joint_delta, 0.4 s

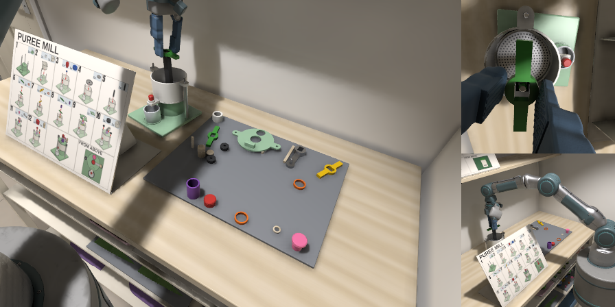R joints -21 49 58 3 77 -53, 670 255 217, -9 3 -100, -95 29 9, 33. Torso joints 234. Base. Camera 113 -322 546, 64 36 -68, 54 -84 6

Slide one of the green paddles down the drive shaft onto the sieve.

R500504509500488499496 B500500500
